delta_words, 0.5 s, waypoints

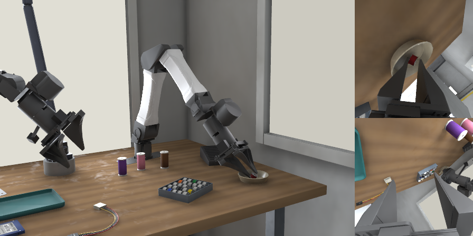R -294 270 1040, 69 72 8, 33 -42 85, 75. L 215 352 1113, 50 76 -42, 73 -63 -27, 21. Camera 376, 0 16 99, 100 2 0

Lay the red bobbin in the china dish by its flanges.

L left 19 up 53 away 16 tipnear 1 tipright 1 open 39
